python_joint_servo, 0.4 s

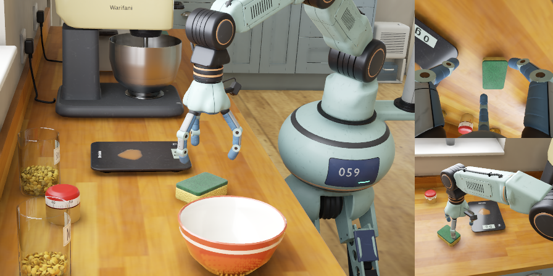R joints 50 43 59 7 73 -62, 400 -479 85, -1 0 -100, 98 17 -1, 99, tips 0 -58 147, 50 29 147, -50 29 147. Torso joints 253. Camera 1709 -706 590, -93 16 -34, 16 99 5
arm.servo_j([0.871, 0.744, 1.034, 0.121, 1.271, -1.076])
arm.gripper.move(0.099)
arm.move_thumb(0.000, -0.058, 0.147)
arm.move_index(0.050, 0.029, 0.147)
arm.move_middle(-0.050, 0.029, 0.147)
torso.move(0.253)

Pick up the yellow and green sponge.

arm.servo_j([0.838, 0.885, 0.805, 0.115, 1.354, -1.033])
arm.gripper.move(0.100)
arm.move_thumb(0.000, -0.059, 0.147)
